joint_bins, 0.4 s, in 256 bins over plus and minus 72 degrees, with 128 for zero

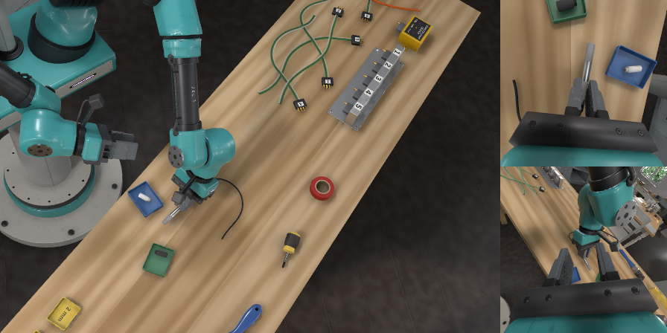R joints -23 24 136 -36 -40 142, 542 19 215, 54 79 -30, 75 -29 59, 40. L joints -12 45 93 7 37 -75, 666 89 45, 7 -43 -90, -99 -16 0, 11. Camera 1124 -345 1451, -27 39 -88, 64 76 14

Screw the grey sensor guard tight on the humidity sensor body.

128 128 128 128 128 128 109 128 132 128 129 125 127 0
